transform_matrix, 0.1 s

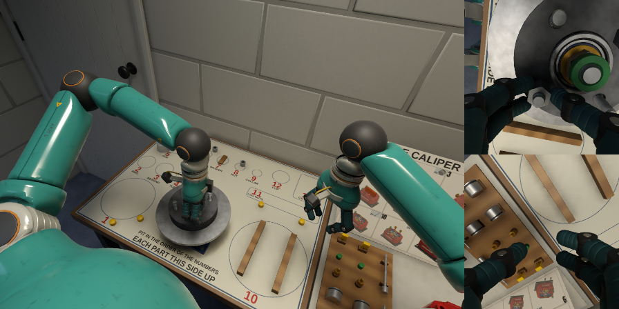R 423 -266 211, 0 0 -100, 55 84 -1, 28, tips 0 -23 145, 12 22 146, -12 22 146. L 360 34 132, 0 1 -100, 98 17 0, 16, tips 0 16 145, 12 -15 147, -12 -17 147. Base. Camera 24 -195 710, 68 28 -67, 42 -91 5
right matrix: -0.836 0.548 -0.005 0.423 0.548 0.836 -0.003 -0.266 0.002 -0.005 -1.000 0.211; gripper: 0.028; thumb: 0.000 -0.023 0.145; index: 0.012 0.022 0.146; middle: -0.012 0.022 0.146
left matrix: -0.175 0.985 -0.005 0.360 0.985 0.175 0.009 0.034 0.010 -0.003 -1.000 0.132; gripper: 0.016; thumb: 0.000 0.016 0.145; index: 0.012 -0.015 0.147; middle: -0.012 -0.017 0.147
base: 0.000 0.000 0.000

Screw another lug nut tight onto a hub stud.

right matrix: -0.836 0.548 -0.005 0.424 0.548 0.836 -0.003 -0.267 0.002 -0.005 -1.000 0.211; thumb: 0.000 -0.022 0.145
left matrix: 0.129 0.992 -0.002 0.361 0.992 -0.129 0.010 0.032 0.010 -0.003 -1.000 0.131; gripper: 0.001; thumb: 0.000 0.008 0.142; index: 0.012 -0.009 0.144; middle: -0.012 -0.011 0.144
